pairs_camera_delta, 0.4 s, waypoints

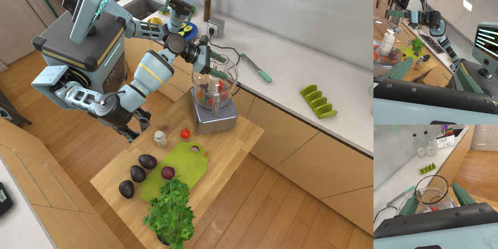R 144 -224 706, 91 27 33, -7 87 -50, 80. L -50 -521 864, -22 89 -40, -92 -33 -21, 110. Base. Camera 1773, -5 -51 -86

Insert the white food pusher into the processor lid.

R: position x=-13 y=-3 z=-4 rotation rx=+0.0 ry=+0.0 rz=+0.1 | L: position x=-1 y=+0 z=+0
